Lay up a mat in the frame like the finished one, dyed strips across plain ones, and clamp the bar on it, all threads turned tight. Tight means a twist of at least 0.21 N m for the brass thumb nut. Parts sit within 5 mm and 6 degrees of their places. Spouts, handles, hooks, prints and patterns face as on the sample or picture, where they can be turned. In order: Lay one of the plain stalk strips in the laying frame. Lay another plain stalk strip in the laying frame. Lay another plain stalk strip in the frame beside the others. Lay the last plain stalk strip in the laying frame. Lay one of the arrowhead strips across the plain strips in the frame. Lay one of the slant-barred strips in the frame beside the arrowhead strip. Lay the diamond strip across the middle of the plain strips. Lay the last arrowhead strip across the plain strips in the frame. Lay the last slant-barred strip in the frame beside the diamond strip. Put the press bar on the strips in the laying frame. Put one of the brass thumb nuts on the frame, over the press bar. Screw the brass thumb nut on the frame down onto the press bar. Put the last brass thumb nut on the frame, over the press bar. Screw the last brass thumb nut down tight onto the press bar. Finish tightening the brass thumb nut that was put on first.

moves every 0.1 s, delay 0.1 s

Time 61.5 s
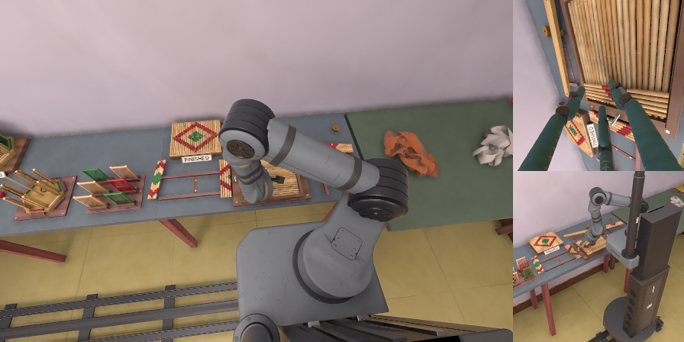C561 R493704367492579561561552441055e496587322 E494561

R496500500
R498500500
hold
hold
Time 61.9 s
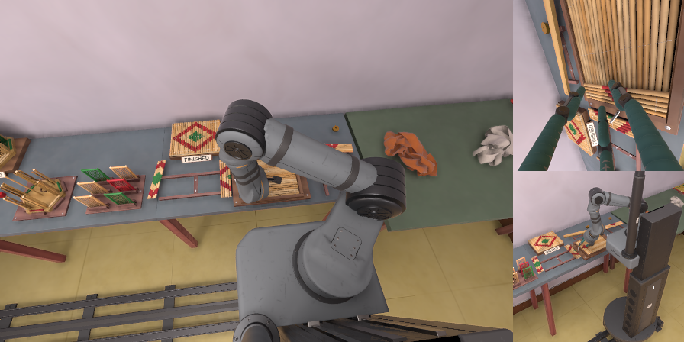C561 R492704367493579561562552441055e495587322 E494561

hold
hold
R499500500
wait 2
R502500500
R504498501
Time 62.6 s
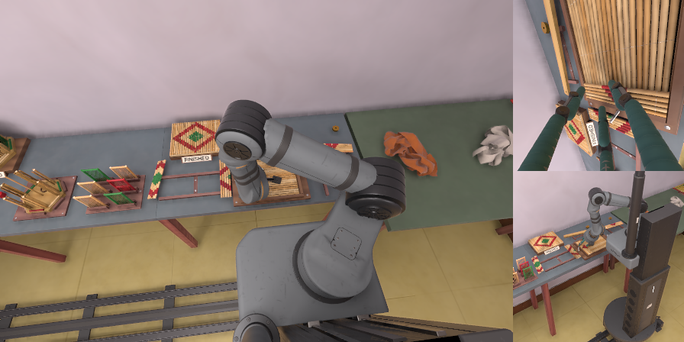C561 R492704366492579561562552441055e495587322 E494561

R504493501
R501488500
R494481500
R485475501501499499503
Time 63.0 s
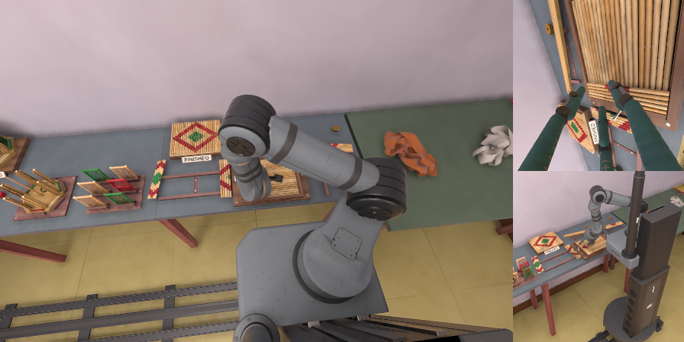C561 R492699367492579561561552441055e497581322 E494561

R469479501501496497500
R455487501502495495500
R448496502502494494500
R449502501503494495500
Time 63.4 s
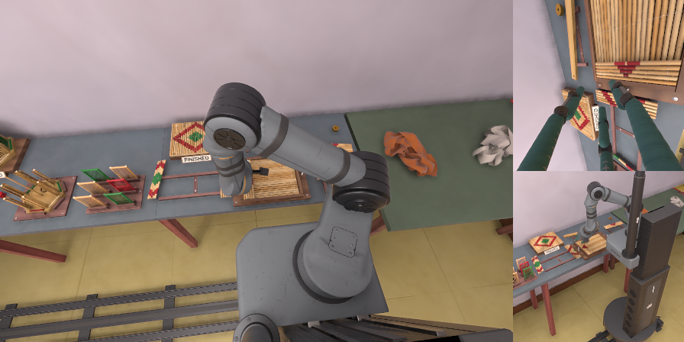C561 R475692367493578562569549446058e488576320 E494561

R456507501503495496500
R466511501502496497500
R480513501
R492512500
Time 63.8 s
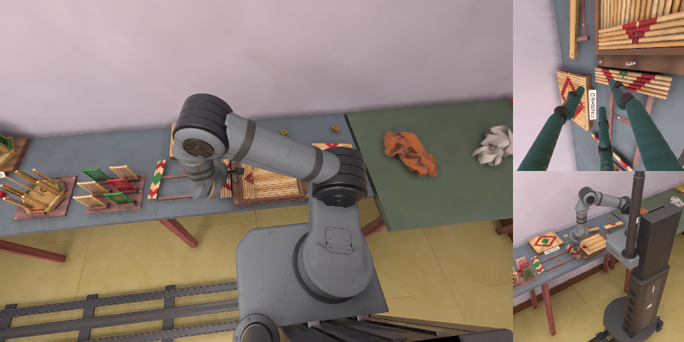C561 R461697368494577564574547451058e477582319 E494561

R498507500
hold
hold
hold
hold
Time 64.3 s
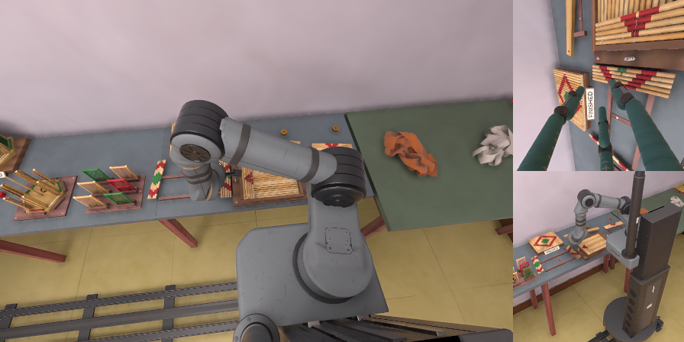C561 R460699368493577564574547452058e476584319 E494561

hold
R501503501
R502507501
R503512502
R502515501500499500500
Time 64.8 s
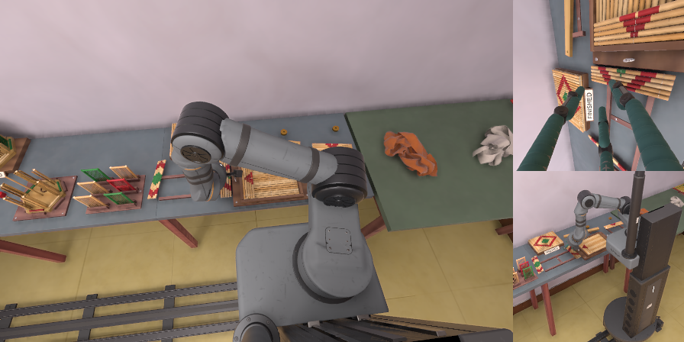C561 R461701368493577564574547452058e476587319 E494561

R501513501
R500508500
R500504500
hold
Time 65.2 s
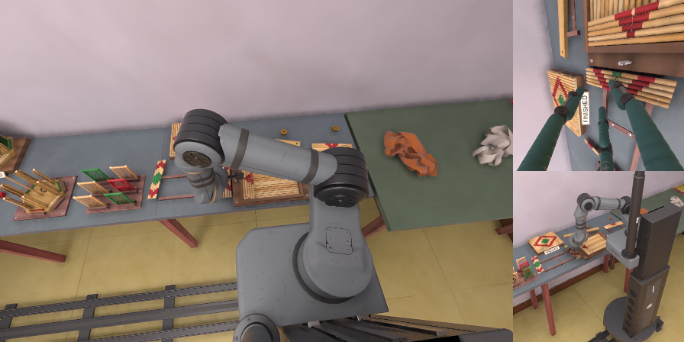C561 R461705368492577564574547452058e475590320 E494561

R497501500
R494501500
R490501499
R487501498
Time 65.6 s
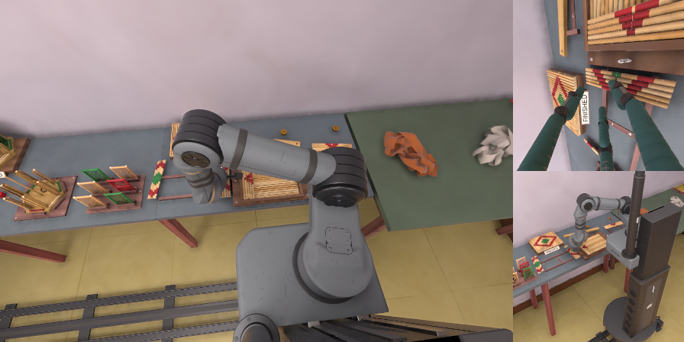C561 R459705368493577564574547452058e474590319 E494561

R488501499
R491501499
R495501500
hold
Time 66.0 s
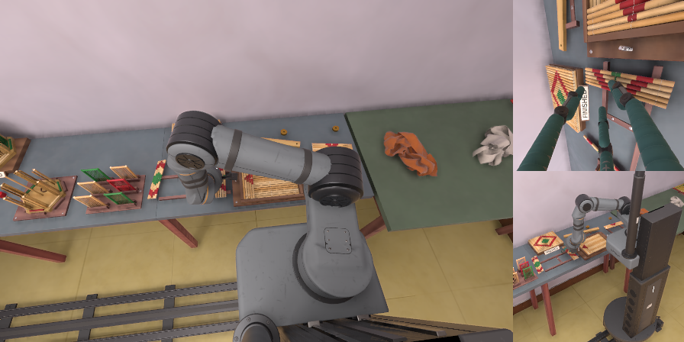C561 R456705368493577564574547452058e472591319 E494561

R498501500
hold
hold
R499498500
R500494500
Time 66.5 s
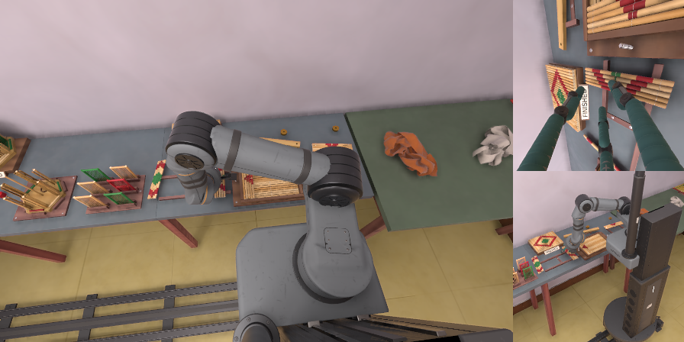C561 R455705367492577564574547452058e472590319 E494561

R502492500
R504491499
R507494498500497497500
R508496498500494495500
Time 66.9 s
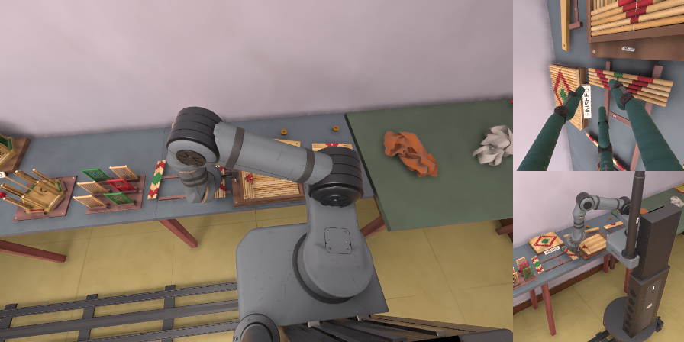C561 R457702367492577564576546454058e473587318 E494561

R509498498501491493500
R509499498501489491500
R508499498501489491500
R506499498501491493500
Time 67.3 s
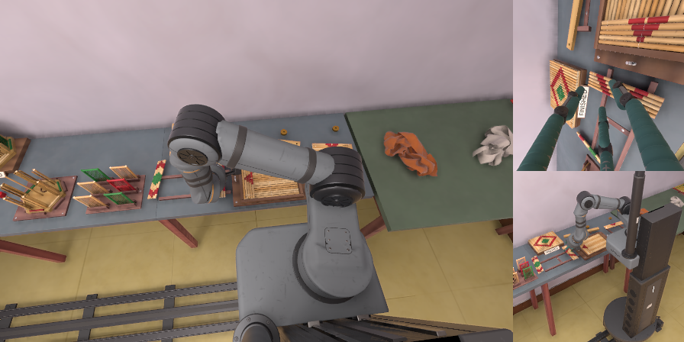C561 R460701366492577563587537466058e474586318 E494561

R505500499501494496500
R504500499501497497500
R502500499
hold
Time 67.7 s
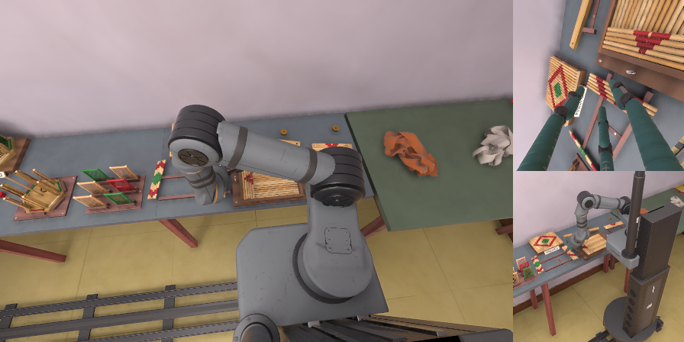C561 R462701366492577564590533472058e474586317 E494561

hold
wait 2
R500503500
R499507501
R498511501
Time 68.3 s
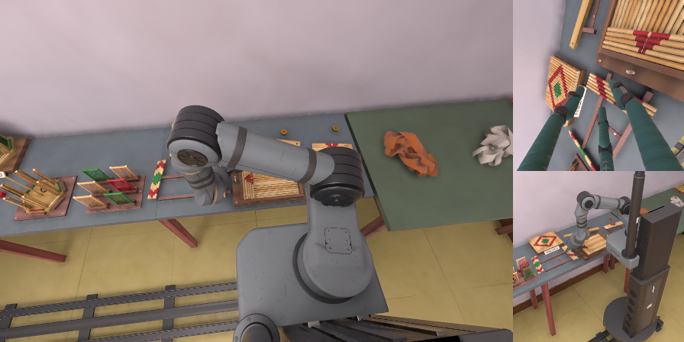C561 R462702366492577564590533472058e474587318 E494561

R498514501
R499513500
R500511500
R500508500
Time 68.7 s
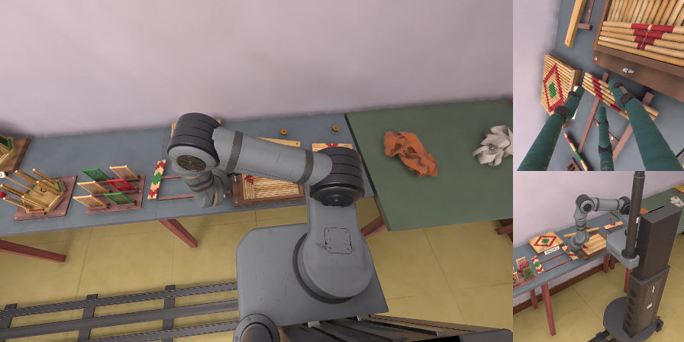C561 R461707366492576564590533472058e472592318 E494561

R500504500
R500502500
hold
hold
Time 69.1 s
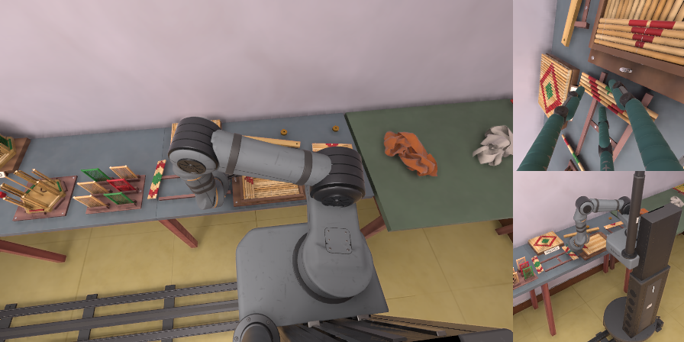C561 R461709366492577564590533472058e472594318 E494561

R500500500500500500487
hold
hold
hold
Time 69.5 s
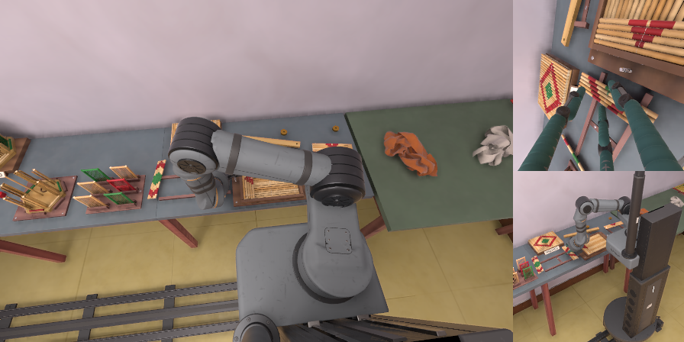C561 R461709366492577564590533472051e472594318 E494561

hold
hold
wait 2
R500494500
R501487500
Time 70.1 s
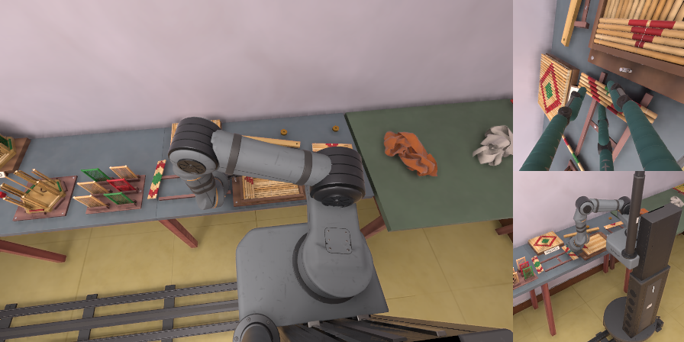C561 R461709366492577564590533472050e472593318 E494561

R505478499
R511471499
R526473500
R541479501
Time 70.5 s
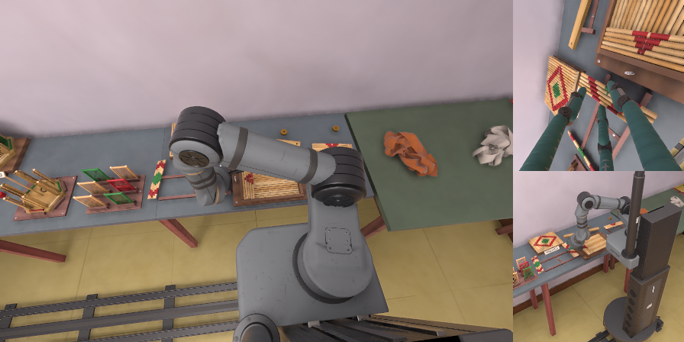C561 R465699366491577564590533472050e478582318 E494561

R550489500
R554497499
R554501499
R552502500500501499500
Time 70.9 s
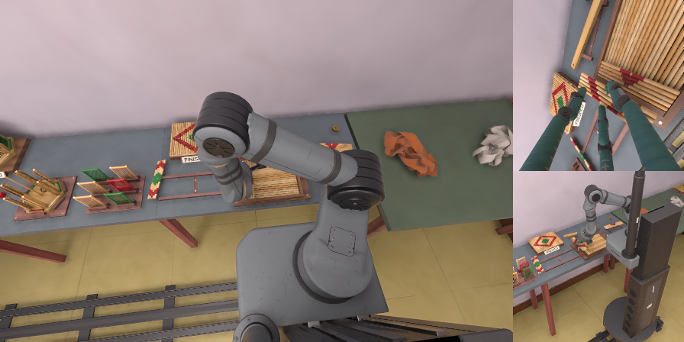C561 R486695365491576564590533472050e491579319 E494561

R546505500
R536509499e527509504
R522512499
R511511500
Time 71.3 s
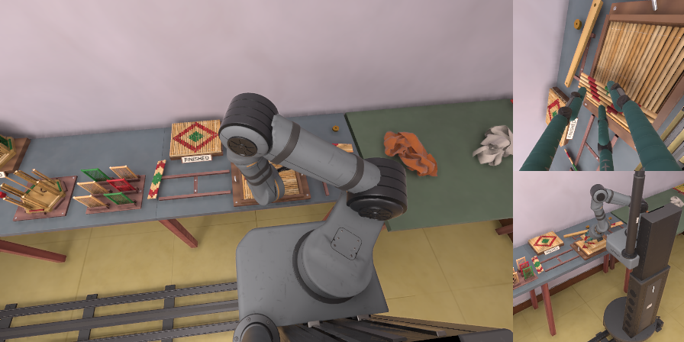C561 R504698365492576564590533472050e501584320 E494561

R503507501
hold
hold
hold
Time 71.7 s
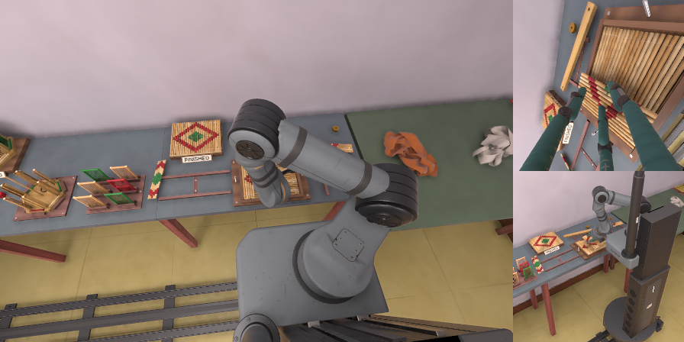C561 R506700365492577564590533472050e501585321 E494561

hold
hold
hold
R500503500
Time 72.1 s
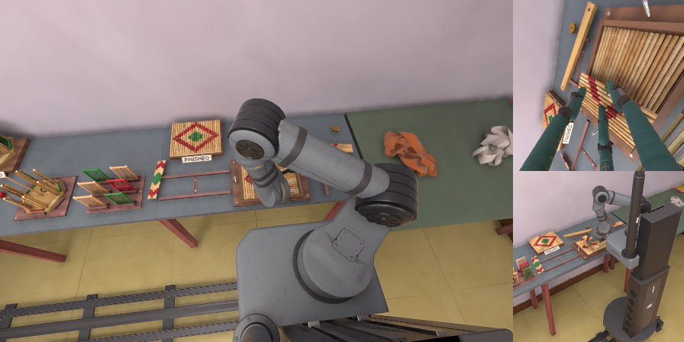C561 R506700365492577564590533472050e501585321 E494561

R500506500499500500500
R500509501498500500500
R501511501497500500500
R501510500
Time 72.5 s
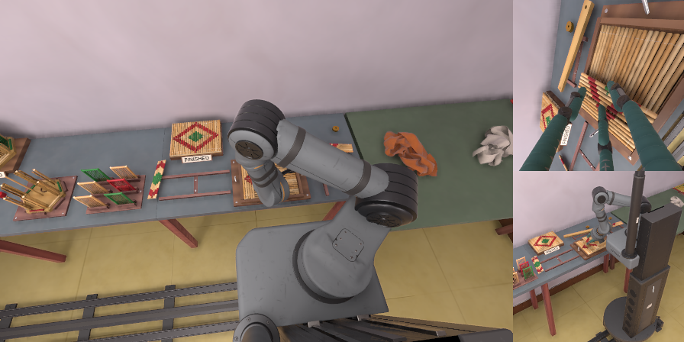C561 R506704366493578562590532471050e501588323 E494561

R500508500499500500500
R499506500
R500504500499500500510
R500501500499500500505
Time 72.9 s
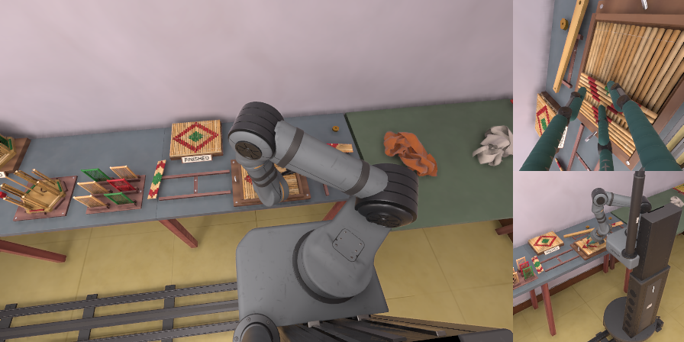C561 R506706366493579561590531470050e500590324 E494561

hold
hold
R500500500500500501500
R501499501500504504500
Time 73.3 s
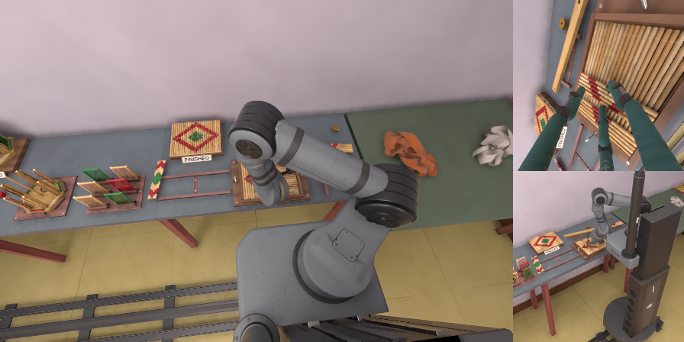C561 R506706366492579561590532470055e501590324 E494561

R502498502500508506500
R502498503499510508500
R502498503499511508500
R502498503499511508500
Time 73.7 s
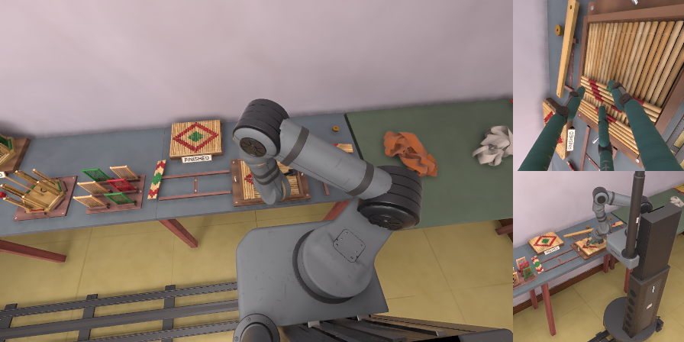C561 R507705367492579561581540458055e503589325 E494561

R501498502499510508500
R497499501499506505500
R493500500
R490500499
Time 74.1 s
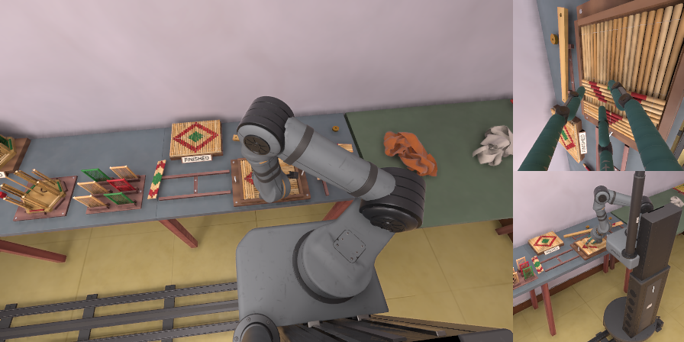C561 R505705367492579561573546450055e504588325 E494561

R489500499
R491500499
R495500500
hold
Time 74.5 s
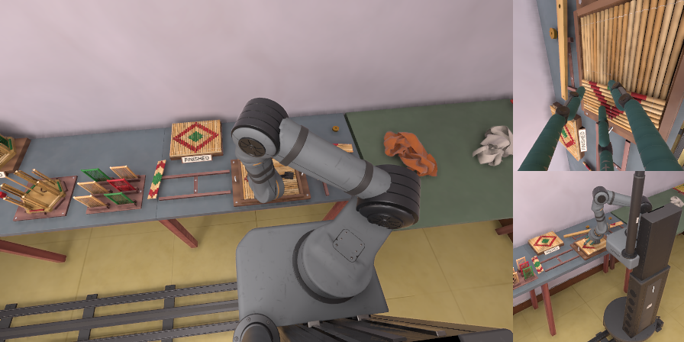C561 R502705367492579561574546450055e502588324 E494561

hold
hold
hold
R502499500
R505497500
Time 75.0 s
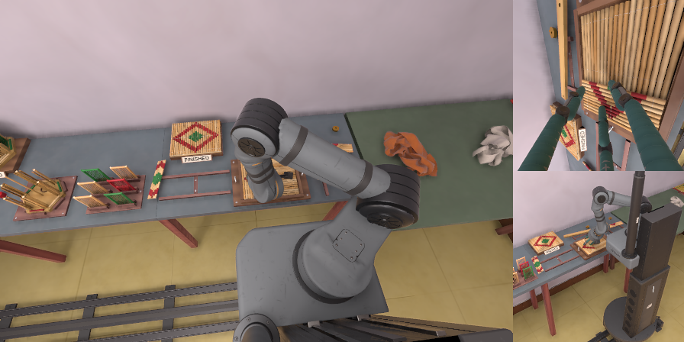C561 R502705367492579561574546450055e502587324 E494561

R504493500
R500488500
R492480500
R482475501500499499503
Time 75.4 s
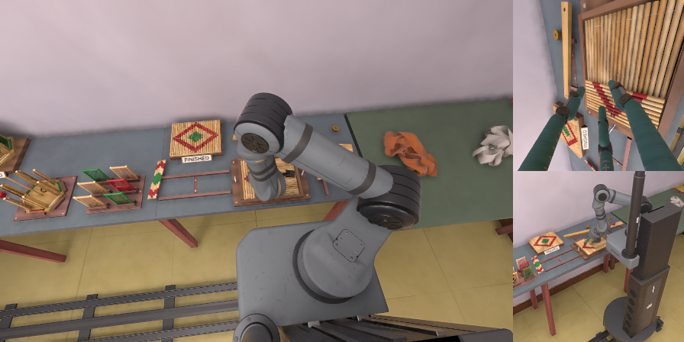C561 R502699367492579561574546450055e503582323 E494561

R466480503499498499500
R453489503497498498500
R446496504496497498500
R445500503496496497500
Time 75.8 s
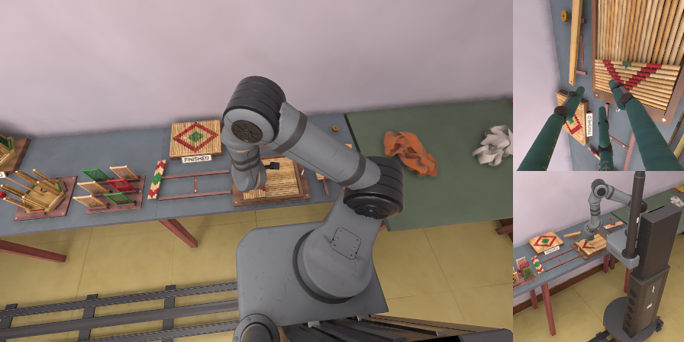C561 R484693368492582557576542451058e497574323 E494561

R445501503496496497500
R444501503496496498500
R444501503496496498500
R445501503496496498500
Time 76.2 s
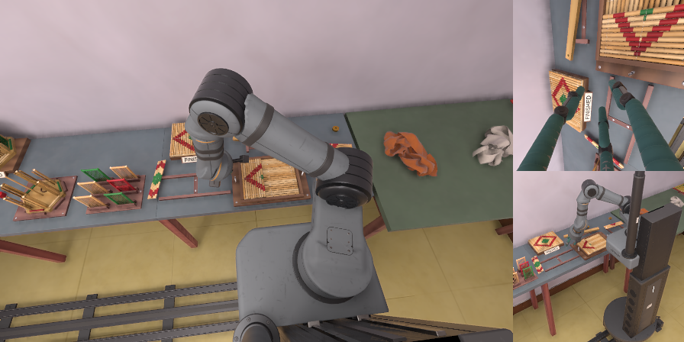C561 R460694370493586551581535453058e482574327 E494561

R445500503496496498500
R445500503496496497500
R445501503496496497500
R444501503497495498500
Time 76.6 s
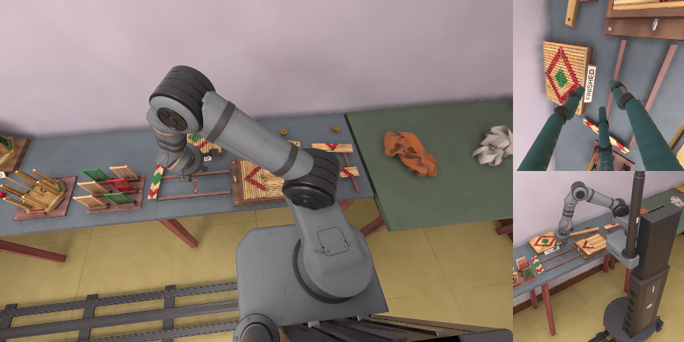C561 R437695371495589545585528455058e465575329 E494561

R445500503497495498500
R446500504497496497500
R445502504497496497500
R447505503497496497500
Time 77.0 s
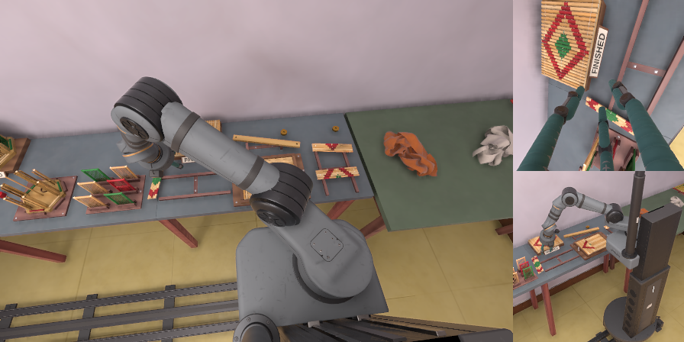C561 R413695372496592539589521459058e450582326 E494561

R456510503498497499500
R467515503499498500500
R481516502
R492514501
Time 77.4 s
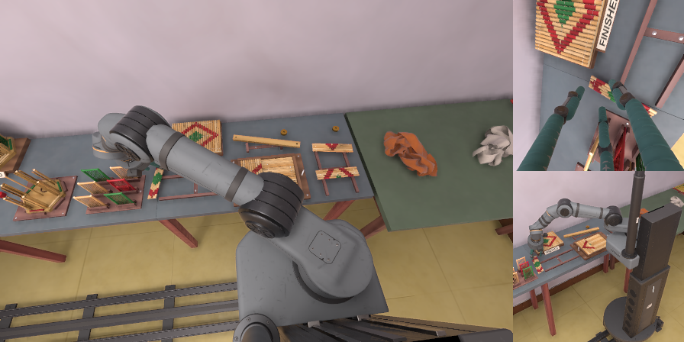C561 R399701372497593536590518460058e443597324 E494561

R498508501
hold
R500500501
hold
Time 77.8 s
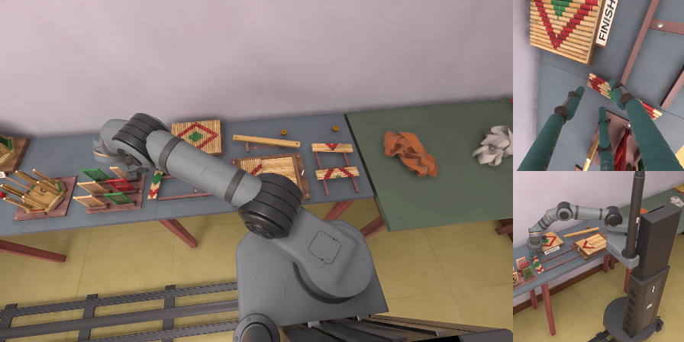C561 R398703372497593537590519461058e443598325 E494561

hold
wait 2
R500503500
R500506501
R500511501
